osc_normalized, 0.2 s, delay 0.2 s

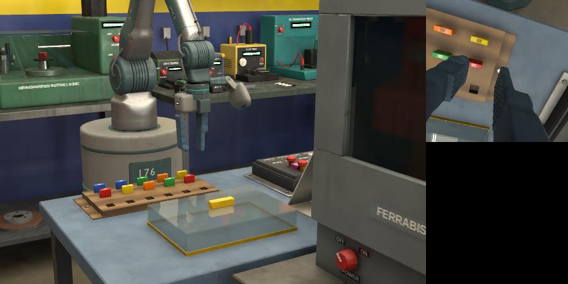R 436 26 110, 0 1 -100, 1 100 1, 36. Base. Camera 1811 -702 499, -85 48 -24, 49 87 0

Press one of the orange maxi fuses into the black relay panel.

[-0.045, -0.129, -0.152, 0.000, 0.000, 0.000, 0.21, 0.000, 0.000, 0.000]
